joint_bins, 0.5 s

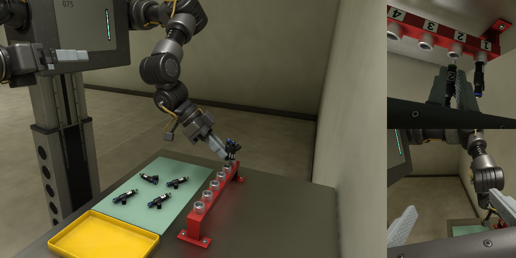R joints 16 62 -1 122 -53 50 -131, 376 -248 363, -8 99 -7, 97 9 23, 110. L joints 93 -16 -130 75 -69 -31 -154, 635 19 117, 69 22 -69, -31 95 0, 14. Torso joints 840. Camera 933 -579 438, -52 78 -36, 83 56 2

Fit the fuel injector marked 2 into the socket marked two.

128 128 126 126 127 128 125 255 110 129 134 111 129 116 114 1 131
